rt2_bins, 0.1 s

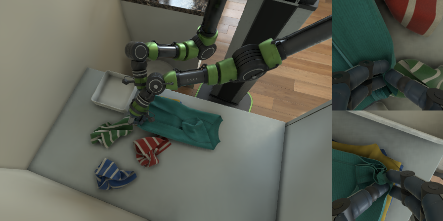R 405 -407 60, 1 0 -100, -87 -50 0, 0, tips 0 -6 144, 12 7 147, -12 7 147. L 552 -372 61, 29 -12 -95, 87 -37 31, 0, tips 0 5 141, 12 -7 144, -12 -8 145. Base. Camera 709 -110 831, -32 -20 -93, -43 90 -5

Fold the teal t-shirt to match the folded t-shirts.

0 128 128 128 128 128 128 255 128 128 128 128 128 128 128 128 128 128 128 128 128 128 128 255 128 128 128 128 128 128 128 128 128 128 128 128
